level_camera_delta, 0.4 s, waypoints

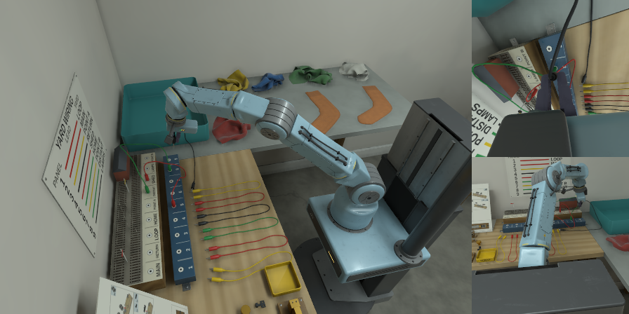R -229 712 839, -25 96 8, 96 24 14, 10. Base. Camera 865, 0 69 72, 100 0 0

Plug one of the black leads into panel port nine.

R473516502543431507490
